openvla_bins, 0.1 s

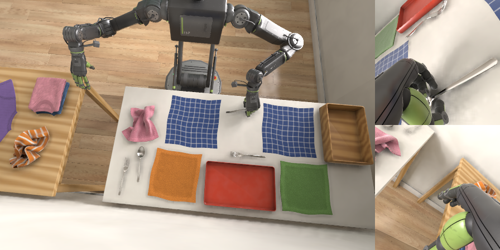R -511 -249 1084, 0 29 96, -10 95 -29, 96, tips 15 -12 123, 21 106 124, 4 106 125, -13 107 122, -28 104 102. L 336 -87 1196, 1 29 96, -11 -95 29, 10, tips 17 -29 107, 18 -65 108, 6 -43 74, -10 -40 66, -22 -39 60. Base. Camera 1125, 0 -29 -96

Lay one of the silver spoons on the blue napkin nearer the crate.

128 128 128 128 128 128 255 128 128 128 128 128 128 128 128 128 128 128 128 128 128 128 128 128 128 128 128 128 27 128 128 128 128 128 128 128 128 128 128 128 128 128 128 128 128 128 128
